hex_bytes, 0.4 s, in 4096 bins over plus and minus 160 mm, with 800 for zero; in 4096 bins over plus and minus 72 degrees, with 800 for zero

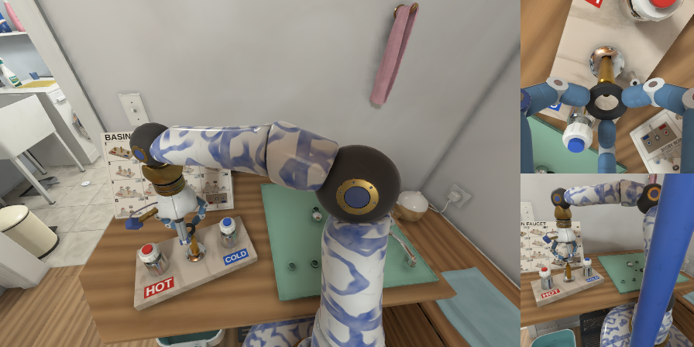R -186 428 305, 0 100 1, -34 -1 94, 33, tips 0 -26 133, 21 11 133, -21 12 132. Base. Camera 571, 0 62 78, 100 0 0

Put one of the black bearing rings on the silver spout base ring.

7FB80085B800800800DE3800800800800800800800800800800800800
